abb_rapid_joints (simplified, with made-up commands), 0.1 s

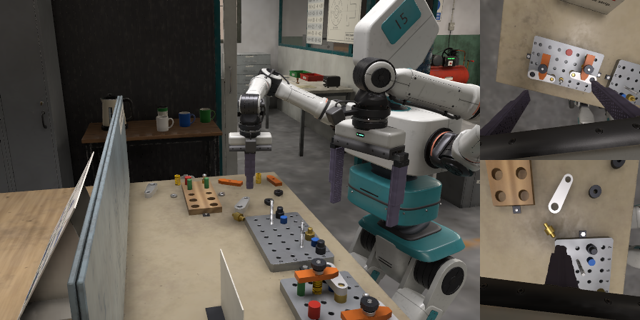R joints 121 34 -114 95 -66 86 -12, 468 -181 988, -2 -4 -100, -91 41 0, 0. L joints 134 44 -118 69 -63 105 -150, 499 360 1127, 0 0 -100, 17 -99 0, 128. Torso joints 317. Base. Camera 1066 963 1476, -42 -86 -30, -90 44 0
T_ROB_R: MoveAbsJ [121.0,34.4,-113.6,95.1,-65.8,86.0,-11.8], v10, fine, tool0;
T_ROB_R: g_MoveTo 0.0;
T_ROB_L: MoveAbsJ [134.1,44.4,-117.9,69.2,-63.5,105.3,-149.5], v10, fine, tool0;
T_ROB_L: g_MoveTo 128.0;
Set_torso [317.0];
Set_base [0.0,0.0,0.0];

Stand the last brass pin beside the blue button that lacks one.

T_ROB_R: MoveAbsJ [117.9,29.8,-115.1,93.5,-71.0,88.8,-24.2], v200, fine, tool0;
T_ROB_R: g_MoveTo 40.0;
Set_base [-0.2,0.0,0.0];
